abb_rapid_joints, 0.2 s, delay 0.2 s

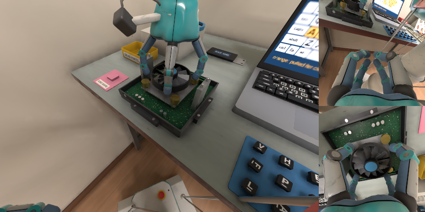R joints 70 45 -75 121 77 -86 120, 349 -134 914, 0 1 -100, 86 -51 0, 98, tips 0 -57 123, 55 0 123, 0 54 123, -55 0 123. L joints -16 55 -45 134 -84 23 -102, 170 99 873, 19 -95 -26, -33 -31 89, 13, tips 0 14 123, 13 0 124, 0 -13 124, -13 0 123. Torso joints 477. Base. Head -21 50. Camera 148 -28 1066, 60 -23 -77, -36 -93 0
T_ROB_R: MoveAbsJ [70.5,45.4,-75.0,121.2,76.9,-85.7,120.2], vmax, fine, tool0;
T_ROB_R: g_MoveTo 97.6;
T_ROB_R: Set_thumb [0.0,-56.6,123.1];
T_ROB_R: Set_index [54.8,0.0,123.4];
T_ROB_R: Set_middle [0.0,54.4,123.5];
T_ROB_R: Set_ring [-54.7,0.0,123.5];
T_ROB_L: MoveAbsJ [-16.0,55.3,-44.7,133.9,-83.7,23.1,-102.0], vmax, fine, tool0;
T_ROB_L: g_MoveTo 13.4;
T_ROB_L: Set_thumb [0.0,13.5,123.2];
T_ROB_L: Set_index [13.5,0.0,123.5];
T_ROB_L: Set_middle [0.0,-13.3,123.7];
T_ROB_L: Set_ring [-13.4,0.0,123.2];
Set_torso [476.9];
Set_base [0.0,0.0,0.0];
Set_head [-21.3,50.0];

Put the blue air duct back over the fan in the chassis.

T_ROB_R: MoveAbsJ [72.1,46.5,-73.2,121.7,79.8,-87.0,119.6], vmax, fine, tool0;
T_ROB_R: g_MoveTo 112.1;
T_ROB_R: Set_thumb [0.0,-62.8,123.0];
T_ROB_R: Set_index [63.3,0.0,123.2];
T_ROB_R: Set_middle [0.0,63.0,123.3];
T_ROB_R: Set_ring [-63.1,0.0,123.4];
T_ROB_L: g_MoveTo 13.2;
T_ROB_L: Set_thumb [0.0,13.6,123.2];
T_ROB_L: Set_index [13.6,0.0,123.5];
T_ROB_L: Set_middle [0.0,-13.4,123.7];
T_ROB_L: Set_ring [-13.5,0.0,123.2];
